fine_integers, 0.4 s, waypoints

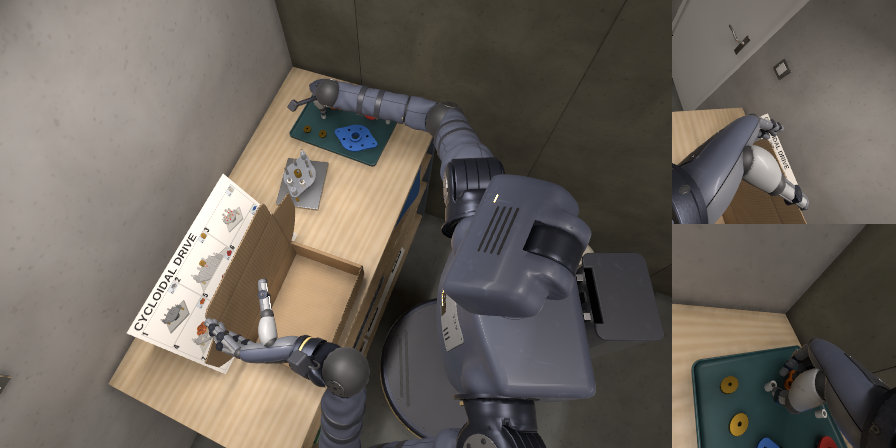R 431 -710 56, 2 -5 -100, 34 -94 5, 10, tips 15 29 124, 15 65 126, 6 43 74, -10 40 66, -21 39 60. L 491 6 448, 54 -84 -5, -80 -53 27, 96, tips 15 12 123, 21 -106 124, 4 -106 125, -13 -107 122, -28 -104 102. Base. Camera 232 179 1198, 11 -39 -91, -99 -3 -11
43055,-70985,5620,30448,5302,127,960,1516,2943,12423,1496,6458,12560,621,4348,7438,-989,4036,6595,-2105,3929,5966,49100,633,44823,17083,-6528,13918,9600,1506,1199,12309,2111,-10565,12424,396,-10619,12530,-1255,-10690,12154,-2815,-10437,10222,0,0,0

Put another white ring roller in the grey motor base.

43054,-71084,2474,30461,5176,111,941,1439,2961,12423,1527,6336,12547,613,4357,7459,-994,4033,6534,-2162,3939,5924,49095,672,44822,17082,-6524,13918,9600,1504,1195,12310,2111,-10562,12425,395,-10616,12531,-1257,-10692,12153,-2817,-10435,10223,-4,-2,1
